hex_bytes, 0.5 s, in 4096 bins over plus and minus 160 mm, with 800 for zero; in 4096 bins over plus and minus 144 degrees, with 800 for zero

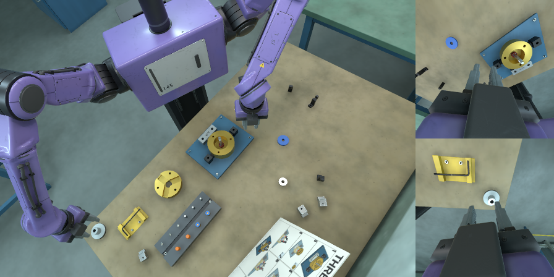R -523 798 74, 1 100 1, -47 1 -88, 45. L 33 741 388, -1 100 2, -100 -1 -2, 25. Base. Camera 898, -14 90 42, 99 15 0

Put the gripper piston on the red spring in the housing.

78A8849B58017FE7FB85D74E22B7CB80A804817BC1800800800
